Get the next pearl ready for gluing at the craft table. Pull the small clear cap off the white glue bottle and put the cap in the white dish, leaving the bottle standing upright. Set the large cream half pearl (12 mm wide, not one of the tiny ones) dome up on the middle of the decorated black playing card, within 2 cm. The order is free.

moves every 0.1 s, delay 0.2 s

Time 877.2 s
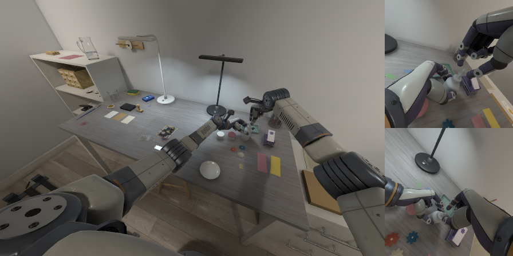C541 R584611393500600500513500599009t515530625i515564625m506544574r490540566l479539560e593570287 L583629393581547466462500408033t515478624i523430625m506430625r490459557l479460552e486596322

Lr499499499l500499499
R500500500
Rt500506500i500496501
Lr500498499
Rt500506500i501495500
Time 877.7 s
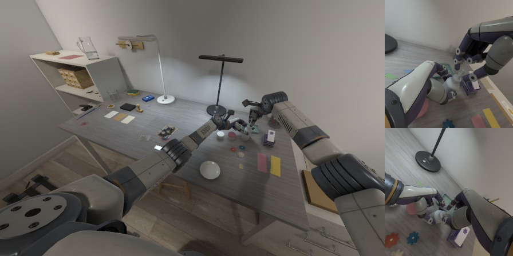C541 R584614393500600500513500599009t515530625i515564625m506544574r490540566l479539560e592572287 L583629393581547466462500408033t515478624i523430625m506430625r490458556l478458551e486596322

Rt500505500i501493500
Rt500500499i501493500
Rt500508497i501492497
Rt502524490i504478489m500500497r500500498l500500498
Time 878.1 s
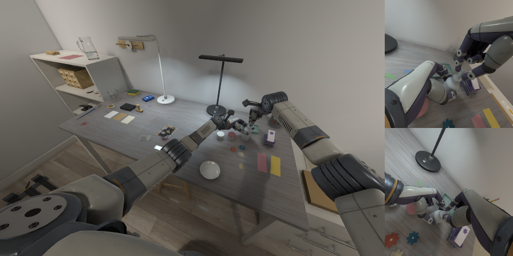C541 R584614393500600500513500599002t515535625i516559626m506544574r490540566l479539560e592572287 L583629393581547466462500408033t515478624i523430625m506430625r490457556l478458551e486596322

Rt505538481i507467480r500500497l500500497
Rt506541478i508463477m500500497 L500501500
R500499500t506536481i506468481m500500497r500500497l501501497 L500503500e499497502
R502498501t507530483m500500497r500500497 L499506500e499496503
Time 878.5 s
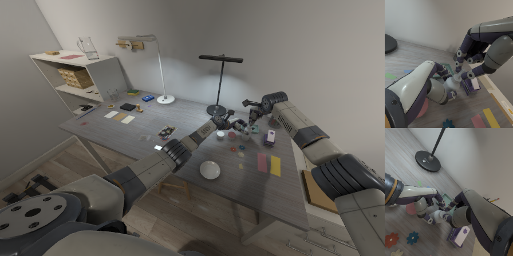C541 R584614393500600500513500599000t514537624i518555625m506544572r490540564l479539558e592572287 L583629393581547466462500408033t515478624i523429625m506430625r490457556l478458551e486596322

R503496501t509529483i505477484m500500497l501501498 L498507500t499461484i499524492e500498502
R502495501t505491504i498508505m500500505r500500504l500499504 L498508500
R503496501 Lt496461484
R503498501t506488505i497512507
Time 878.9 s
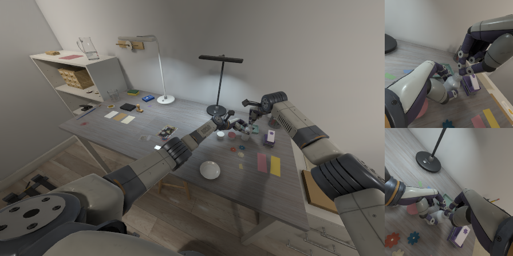C541 R583613393500600500513500599000t509547620i518544620m506544569r490540561l479540555e592572287 L583630393582547466462500408032t520476624i523428626m506430625r490457556l478458551e486594323

Rt508506499i500499499m500500501r500501500l500500501
Rt509519492i503488492m500500497r500500497l500500498
Rt508510496i502497497l501500497 Lt495461484
R501501501t506501500i500505502m500500497r500500497l501501497 L501501501
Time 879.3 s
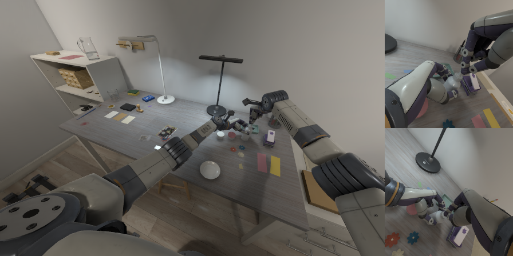C541 R584612393500600500513500599000t508544622i518542622m506544574r490540565l479539559e592571288 L583630394582547466462500408032t520477624i525428626m506430625r490457556l478458551e486594323

Rt505496502i499510504m500500497r500500497l501501497 Lt494461484
Ri499509504m500500497r500500497
Rm500500497r500501498l500501498
Rt504497501m500500498
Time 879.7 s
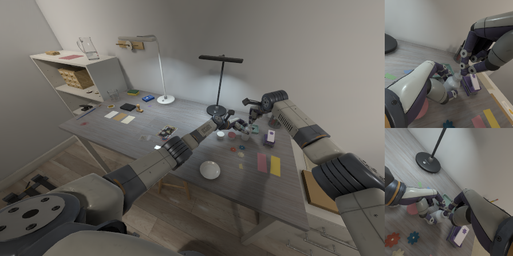C541 R583612393500600500513500599000t509546621i519543621m506544570r490540562l479540556e592571287 L583629394581547466462499408032t519477624i525428626m506430625r490457556l478458551e487593323

R501500501i500507503
R501495501l500500501 Lt495462484
R502490501t504497501i501508503m500500501r499500501
R502488501t503497501
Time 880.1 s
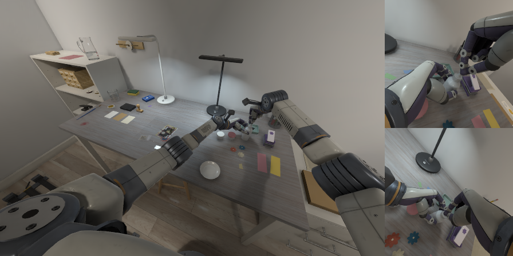C541 R583612393500600500513500599000t509545621i519544622m506544567r490541560l479541554e592571287 L583629394581547466462499408032t518477624i525428626m506430625r490457556l478458551e487593323

R501491500t503496501
R500494500500500501500 Lt501460484i497520494
R500496501t502489503i500511505m500500503r500500503l500499502
R501498501t502493503i500508504m500500506r500499505l500499505
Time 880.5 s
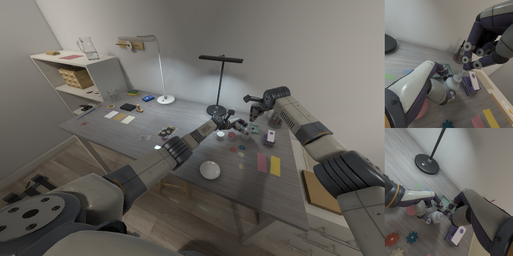C541 R584608393500600500513500599000t509546621i520545622m506544568r490541561l479540555e592569288 L583629394581547466462500408032t513477624i525430625m506430625r490457556l478458551e487594323

Rt502496502i499502501
Rt502500500r500500503
Rt502502500i499498499
Ri499499500 Lt502461484i497521493
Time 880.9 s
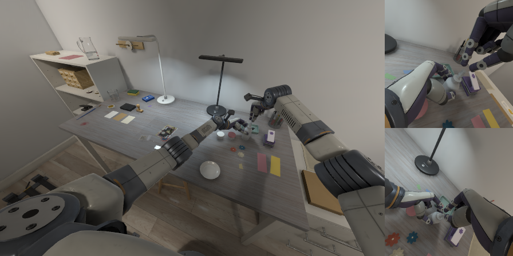C541 R584607393500600500513500599000t511538623i520554627m506544573r490540565l478539559e593569288 L583629394581547466462500408032t513477624i524430625m506429625r490457556l478458551e486594323

Rt501501501i499499500
Rt501502501i499499500
hold
Rt502501500i500496499 Lt503460484
R500501501t503518493i503480492m500500498r500500498l501500498
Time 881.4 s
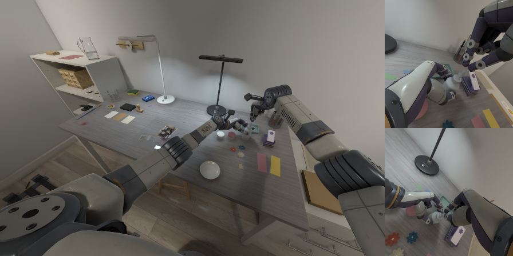C541 R584607393500600500513500599000t513539624i518552626m506544574r490540566l478539560e593569288 L583629394581547466462500408032t513477624i524430625m506430625r490457556l478458551e486594323

Rt505532483i506466481m500500497r500500497l501500497
Rt505531484i507470483m500500497
Rt503507497i502495498m500500497r500500497l501500497
Rm500500497r500500497
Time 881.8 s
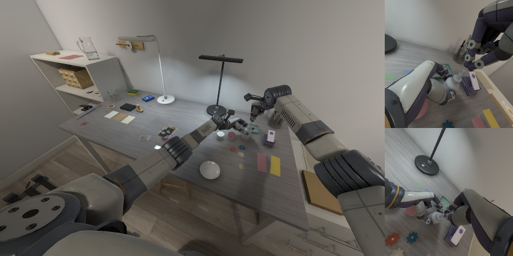C541 R584607393500600500513500599000t512541624i517548625m506544572r490540564l479540558e592569288 L583629394581547466462500408032t513477624i524430625m506430625r490457556l478458551e486594323

Ri502497498m500500497l501500498 Lt504460484
Rt503502499i501499499m500500497r500500498l500500498
Rt502499500i500502501m500499500
Rt501485503i500519504m499499515
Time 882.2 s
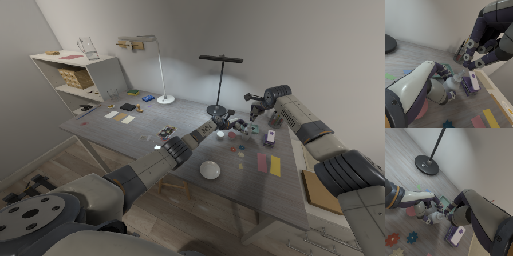C541 R584607393500600500513500599000t512542623i519550625m506544569r490540561l479540555e592569288 L583629394581547466462500408032t513477624i524430625m506430625r490457556l478458551e486594323

Rt499470504i501532504m498512541r500500502l500500501
Rt501454501i505545499m499543553r500501504l500500503
Rt502460498i505540496m500555541r500500504l500499504
Rm502550517r500500502l500499504
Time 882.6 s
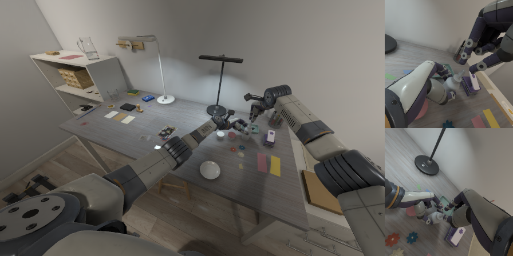C541 R584607393500600500513500599010t513529626i519565629m506542585r490540560l479540554e592569288 L583629394582547466462500408033t514477624i524430625m506430625r490457556l478458551e486594323

Rt501488497i502512496m501524503r500500502l500500502
Rm501512499r500500502l501500502
Ri500503499 Lt505460484i497522493
Rt500501500i499500500m500499499 Lt505459483m499521491
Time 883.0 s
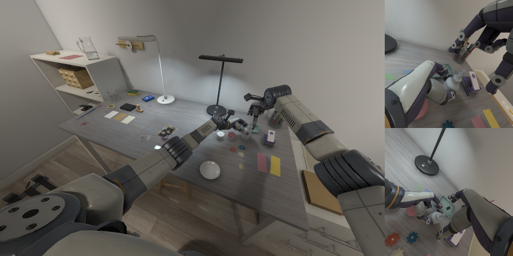C541 R584607393500600500513500599096t514490624i524603625m506601626r490540564l478539559e592569288 L583629394582547466462500408033t514477624i524430625m506430625r490457556l478458551e486594323

Rt501512501i499490500m500488500 Lt506454479i497525491m499524489
Rt501515501 Li497526491
R500501500t500515501i500489500m500487501
Rt500513500i501490499m500488500 Lt506454478
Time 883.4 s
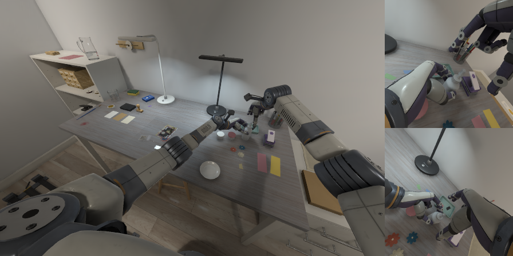C541 R584607393500600500513500599095t515491624i523600626m506601625r490540566l479539560e592569288 L583629394582547466462500408032t514477624i524430625m505430625r490457556l478458551e486594323

Rt500514500i500489500m500488500
Rt500513500i500489500m500488500
Rt500511500i500488500m500488500
Rt500509500i500488500m500488500
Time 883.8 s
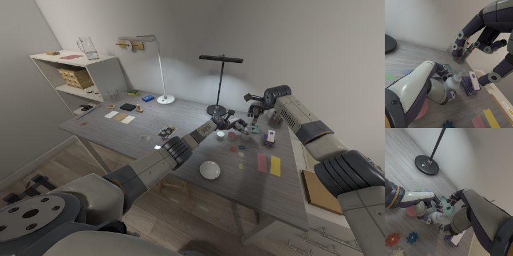C541 R584607393500600500513500599060t515510624i524585625m506584625r490540566l479539560e592569288 L583629394582547466462500408032t515477624i524430625m505430625r490457556l478458551e486594323

Rt500509500i500488500m500487500
Rt500509500i500495500m500494500
Rt500503500i500494500m500495500
Rt500503500
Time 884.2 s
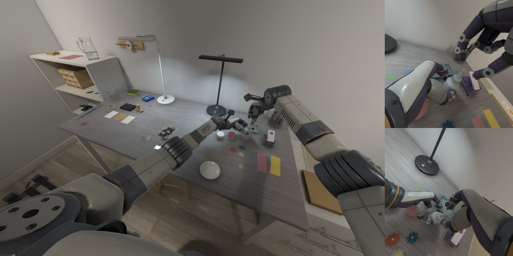C541 R584607393500600500513500599033t515522624i524570626m506569626r490540566l479539560e592569288 L583629394582547466462500408032t515477624i524430625m505430625r490457556l478458551e486594323

Rt501505498i500496499m500496498l500500499
Rt500501500i500499500m500499500
Rt501509498i499495499m500495498
Rt502522493i498488497m499489496r500500497l500501498
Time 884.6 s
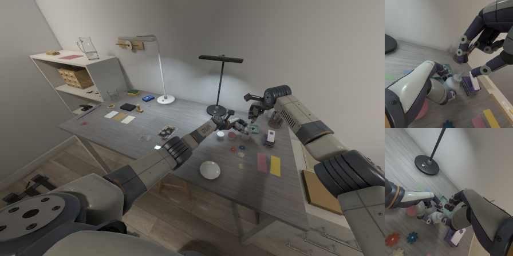C541 R584607393500600500513500599021t515528624i524565625m506564625r490540566l479539560e592569288 L583629394582547466462500408032t515477624i524430625m505430625r490457556l478458551e486594323

Rt500499500i500501500m500501500r500500499l500500499
Rt499492502r500500501l500500501
Rm501508503
R501501500
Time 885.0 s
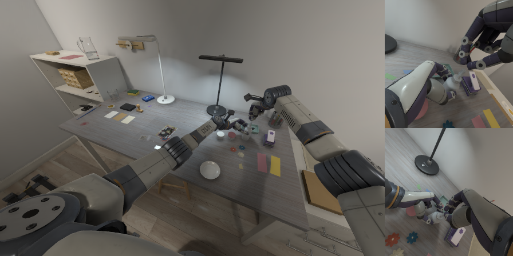C541 R584607393500600500513500599000t517543620i522557623m506557622r490540564l479539558e592569288 L583629394582547466462500408032t515477624i524430625m505430625r490457556l478458551e486594323

R501502500
R500503500
R500503501
R500503501
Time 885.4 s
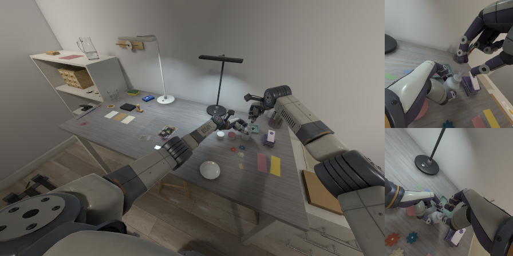C541 R584607393500600500513500599020t515529624i523564625m507564625r490540566l479539560e592569288 L583629394582547466462500408032t515477624i524430625m505430625r490457556l478458551e486594323

R500503500
R500503500
R501504500
R500504500
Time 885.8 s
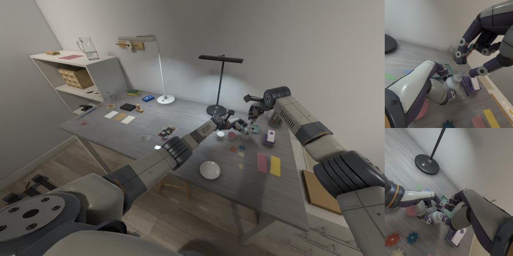C541 R584608393500600500513500599020t515529624i523564625m507564625r490540566l479539560e592570288 L583629394582547466462500408032t515477624i524430625m505430625r490457556l478458551e486594323

R500504500
R500504500
R501504500 Lt506454479i496527490
R501504500
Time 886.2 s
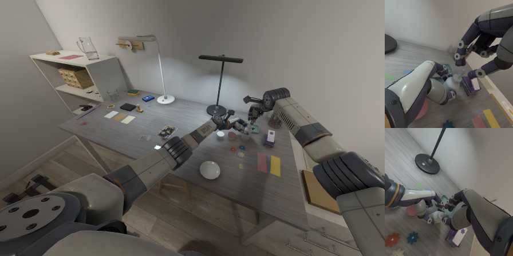C541 R584610393500600500513500599020t515529624i523564625m507564625r490540566l479539560e592570287 L583629394582547466462500408032t515477624i524430625m505430625r490457556l478458551e486594323

R500504500
R500504500
R500503500
R500503500
